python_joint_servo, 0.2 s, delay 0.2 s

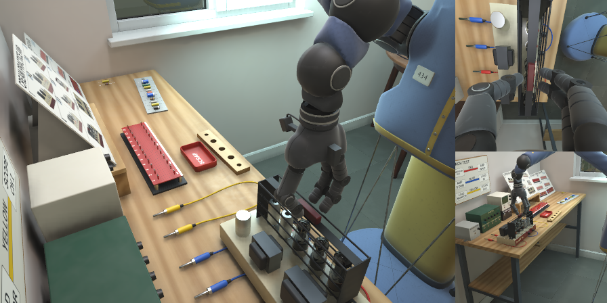R joints 126 1 -115 91 -64 38 -3, 717 180 190, -5 2 -100, -100 -6 5, 29, tips 0 -27 176, 15 25 178, -15 25 178. Torso joints 585. Base. Camera 1053 538 632, -35 -75 -57, -90 43 -1
arm.servo_j([2.203, 0.017, -2.011, 1.594, -1.109, 0.665, -0.044])
arm.gripper.move(0.029)
arm.move_thumb(0.000, -0.027, 0.176)
arm.move_index(0.015, 0.025, 0.178)
arm.move_middle(-0.015, 0.025, 0.178)
torso.move(0.585)
base.move(0.000, 0.000, 0.000)

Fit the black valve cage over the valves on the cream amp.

arm.servo_j([2.271, 0.174, -1.918, 1.851, -1.036, 0.446, 0.117])
arm.gripper.move(0.060)
arm.move_thumb(0.000, -0.042, 0.176)
arm.move_index(0.015, 0.040, 0.178)
arm.move_middle(-0.015, 0.041, 0.178)
